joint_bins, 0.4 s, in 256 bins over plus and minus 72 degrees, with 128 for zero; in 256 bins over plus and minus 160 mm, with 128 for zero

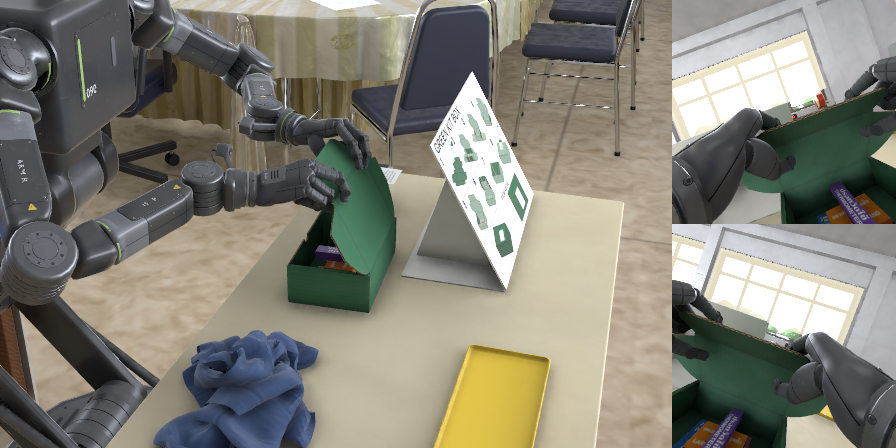R joints 38 42 -63 117 -29 -46 96, 520 -67 186, 66 41 -62, 68 0 73, 21, tips 15 30 124, 24 65 125, 6 66 124, -10 40 64, -21 39 59. L joints 44 43 -70 117 -30 -49 101, 520 66 187, 66 -41 -63, -69 0 -73, 20, tips 15 -30 124, 24 -65 126, 7 -66 124, -10 -40 64, -21 -39 59. Torso joints 314. Base. Camera 876 -1444 869, -22 86 -46, 97 25 0

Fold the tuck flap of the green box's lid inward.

155 149 125 129 197 139 115 51 128 127 128 128 128 128 128 127 128 128 128 128 128 128 128 154 148 127 129 195 144 114 50 128 128 128 128 129 127 128 129 129 128 127 129 128 128 128 128 128 128 128
